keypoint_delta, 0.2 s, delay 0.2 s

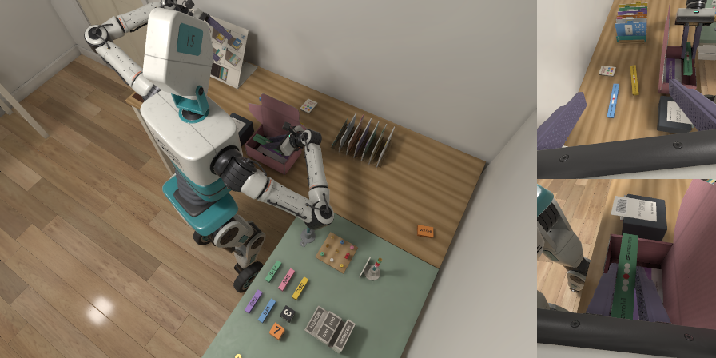R -71 1255 937, -63 65 43, 56 0 83, 27. L -257 998 1256, 73 64 -24, -31 0 -95, 128. Base. Camera 1382, -5 86 52, 100 6 0

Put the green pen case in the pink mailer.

R501518501515500522485501479 L500500500500499500500499500
